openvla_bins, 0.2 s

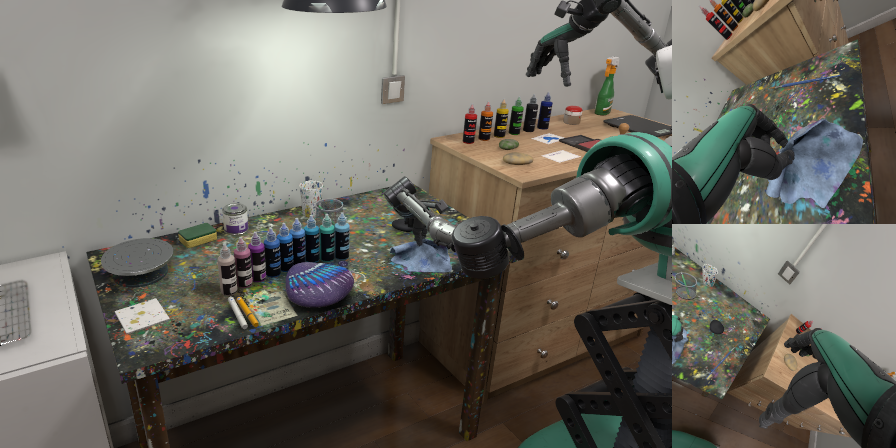R 519 -360 1416, 0 89 45, -46 -40 79, 96, tips 15 -12 123, 21 106 124, 4 106 125, -13 107 122, -28 104 102. L 228 44 1567, 5 86 51, -49 47 -73, 0, tips 16 -40 123, 16 -56 124, 6 -45 63, -10 -43 56, -22 -41 51. Camera 812, 0 -89 -45

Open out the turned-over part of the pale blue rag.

128 128 128 128 128 128 255 128 128 128 128 128 128 128 128 128 128 128 128 128 128 128 139 111 141 137 130 124 0 128 128 128 128 128 128 128 128 128 128 128 128 128 128 128
